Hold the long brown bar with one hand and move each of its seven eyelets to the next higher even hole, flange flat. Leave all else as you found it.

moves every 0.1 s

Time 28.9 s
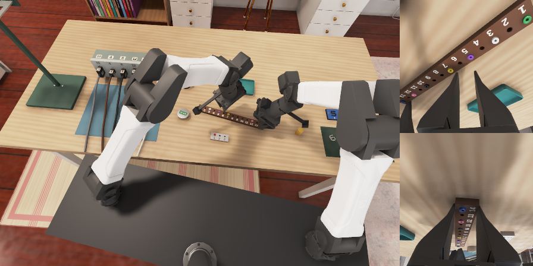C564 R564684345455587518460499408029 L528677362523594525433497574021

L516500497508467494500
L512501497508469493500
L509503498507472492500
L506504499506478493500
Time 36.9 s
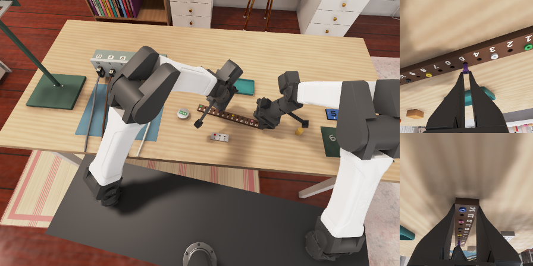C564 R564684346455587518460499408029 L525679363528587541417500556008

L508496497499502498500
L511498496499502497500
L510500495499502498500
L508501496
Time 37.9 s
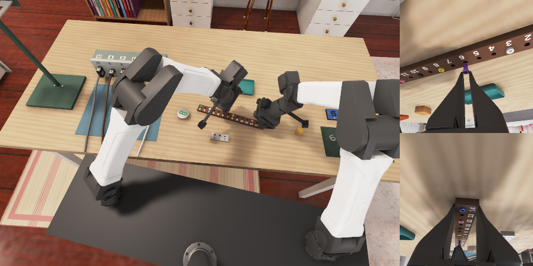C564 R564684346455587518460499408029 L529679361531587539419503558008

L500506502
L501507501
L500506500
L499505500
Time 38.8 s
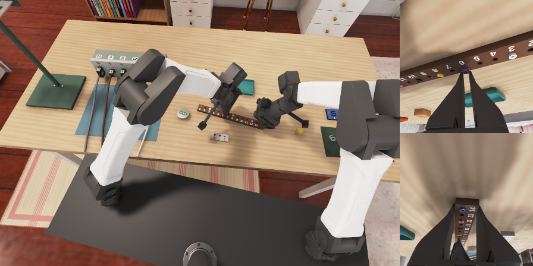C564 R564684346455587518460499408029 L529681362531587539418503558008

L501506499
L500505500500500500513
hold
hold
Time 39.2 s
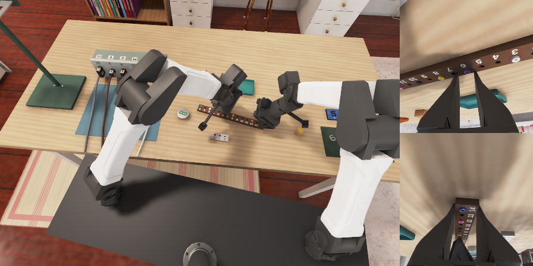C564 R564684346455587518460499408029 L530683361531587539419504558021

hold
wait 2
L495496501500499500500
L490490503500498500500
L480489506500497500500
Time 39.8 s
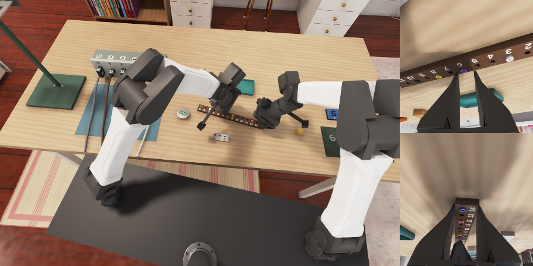C564 R564684346455587518460499408029 L527680362531587539418504557021

L471492510499496500500
L468499510499496501500
L473504509499497501500
L482509507499497501500
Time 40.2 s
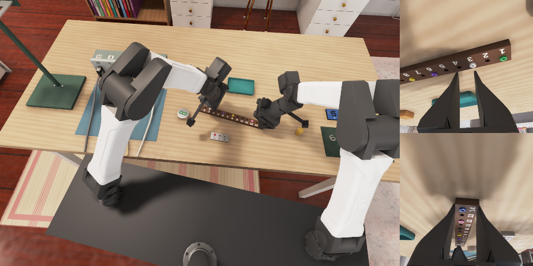C564 R564684346455587518460499408029 L516681366528588539415503552021

L491511504
L497508502
hold
hold
hold
L500501500
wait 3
L501501500500500499486
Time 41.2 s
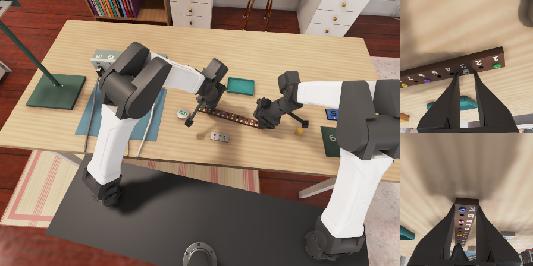C564 R564684346455587518460499408029 L515683366527588540414503551021

hold
hold
hold
L501500499500501500500
L501498499500501501497
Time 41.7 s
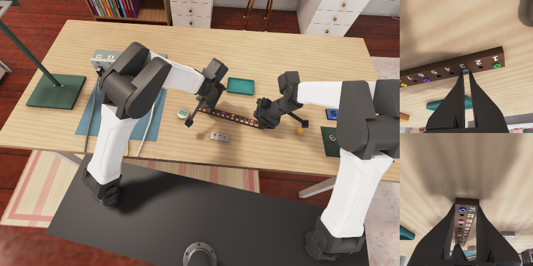C564 R564684346455587518460499408029 L515683367527587540414503551008

L501495500501501502500
L500493500501500503500
L500491500501500503500
L499491500
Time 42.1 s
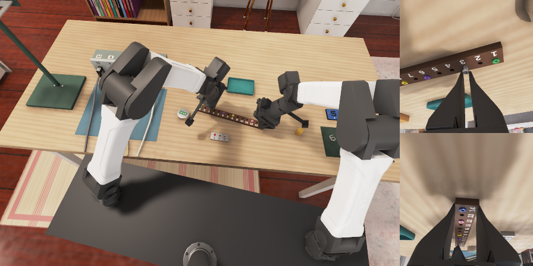C564 R564684346455587518460499408029 L515680366525588541414500552008

L501493499500501499500
L506496497499502497500
L510499496499502497500
L511500496499502499500
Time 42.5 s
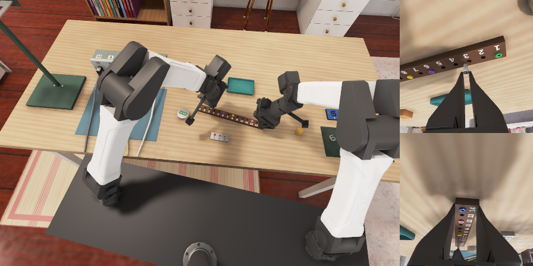C564 R564684346455587518460499408029 L517679366527588540415503553008

L509501497
L506501497
hold
L501501499
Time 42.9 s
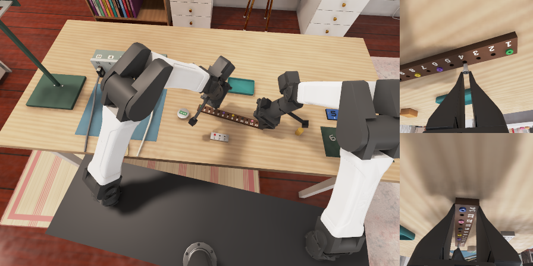C564 R564684346455587518460499408029 L520679365528588539416503554008

hold
hold
hold
L501503500
L500505501
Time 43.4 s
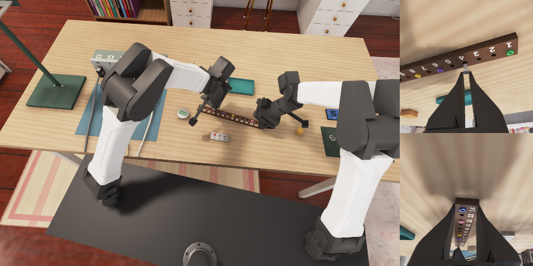C564 R564684346455587518460499408029 L520679364528588539416503554008

L500507501
L501506500
L499505500
L499503500
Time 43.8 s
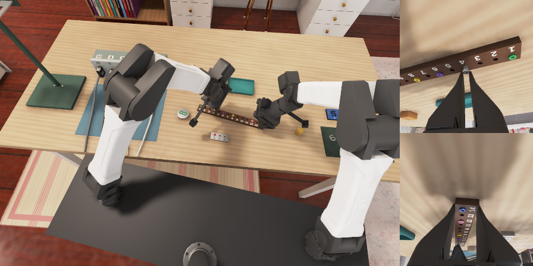C564 R564684346455587518460499408029 L520681365528588539416503554008

hold
hold
hold
L500503500
L500504500
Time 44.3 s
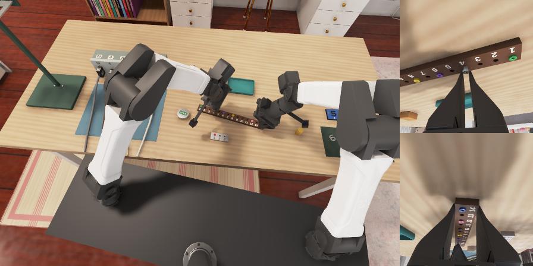C564 R564684346455587518460499408029 L520681365528588539416503554008

L500505500
L500504500500500500513
hold
L499502499
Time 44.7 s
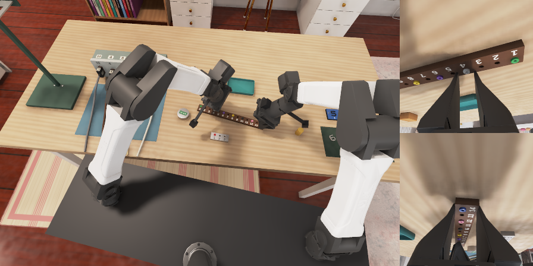C564 R564684346455587518460499408029 L520683365528588539416503554021

hold
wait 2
L495495501500499500496
L490489504500498500500
L481488507500497500500
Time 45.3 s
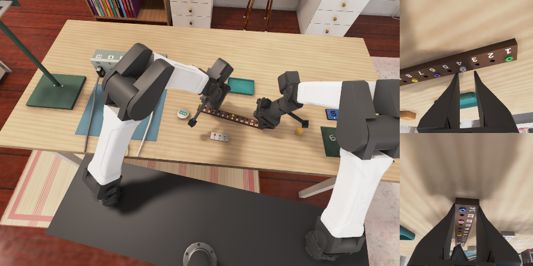C564 R564684346455587518460499408029 L519681365528588539415503553021

L472493510500496500500
L469500509499496500500
L473504508499496500500
L482508507499497500500
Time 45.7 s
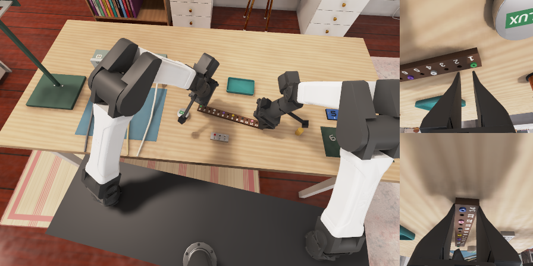C564 R564684346455587518460499408029 L507681369525588540412504548017

L490510504
L496508502500499500500
hold
hold
hold
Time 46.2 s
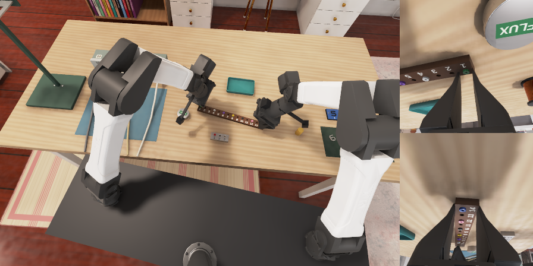C564 R564684346455587518460499408029 L506683370525588540412504547017

L500501500500500500491
hold
hold
L500501500500500500497
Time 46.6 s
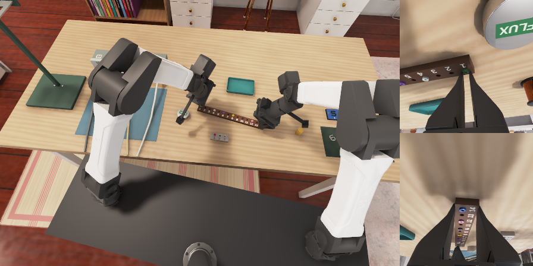C564 R564684346455587518460499408029 L506683370525588540412503547008

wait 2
L501500500
L501497500501500501500
L501494501501500502500
L501491500502500503500
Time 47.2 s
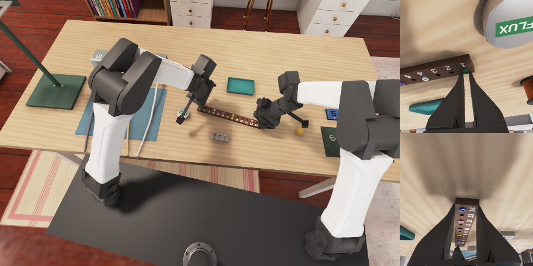C564 R564684346455587518460499408029 L506682370524588541412502547008

L500491500
L500491501
L503493500499501499500
L507496497499502497500
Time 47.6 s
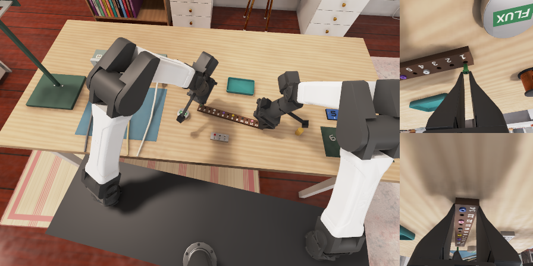C564 R564684346455587518460499408029 L506679370523588542412500547008

L510499496499503497500
L510501496
L509501496
L506502497499501500500
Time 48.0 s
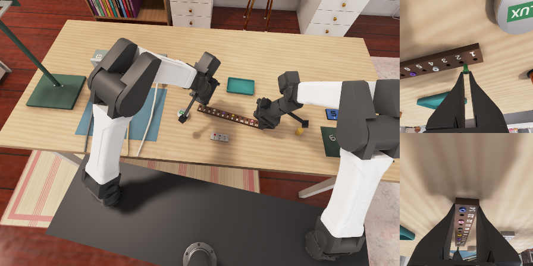C564 R564684346455587518460499408029 L509679368526588540413503549008

L504502498
L502501499500500500500
hold
hold
L500502500
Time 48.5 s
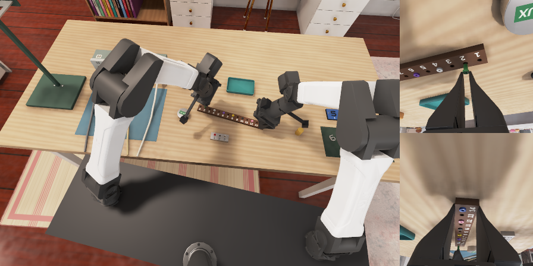C564 R564684346455587518460499408029 L510679368526588540413503550008

L500505500
L500506500
L500507500
hold
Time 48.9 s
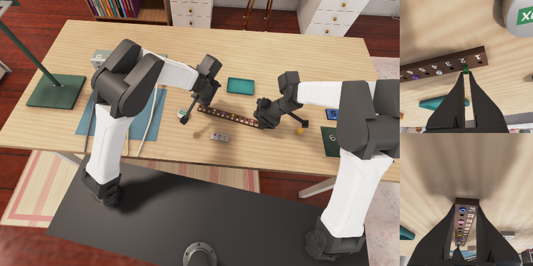C564 R564684346455587518460499408029 L510681368526588540413503550008

hold
hold
R506503496498500497500 L500503500
R500497501501499500500 L500505500500500500500
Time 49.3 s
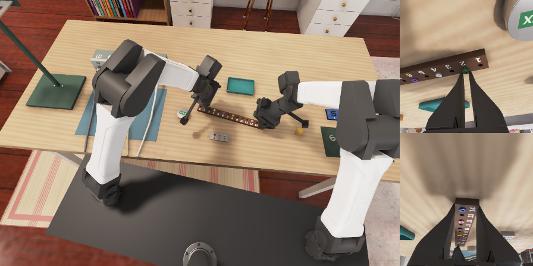C564 R558677350455587519461499408029 L504675372526588540413503550008

R499496502501499501500 L500505500
R500497501 L500504500500500500513
hold
hold
